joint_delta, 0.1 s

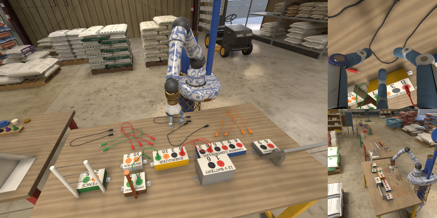R joints 49 36 17 107 -14 40 -55, 422 -253 111, -1 4 -100, 86 51 1, 49, tips 0 -32 147, 28 16 147, -29 17 146. Torso joints 582. Base. Camera 1080 -382 714, -80 9 -60, 15 99 -6

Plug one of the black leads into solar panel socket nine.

R505522510477553552591482t500505500i491495500m510494500 B500500500
